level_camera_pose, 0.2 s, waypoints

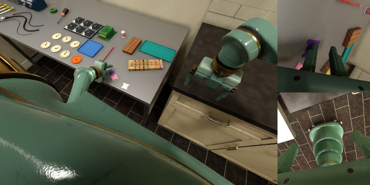R 237 387 222, 0 100 0, 85 0 -53, 110. L -178 580 481, 38 60 71, 28 -80 53, 24. Camera 606, 0 88 47, 100 0 0
R559597306500600500585500447110 L455645370538560571528420553024

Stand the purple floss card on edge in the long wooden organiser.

L457645372538560570528420553024
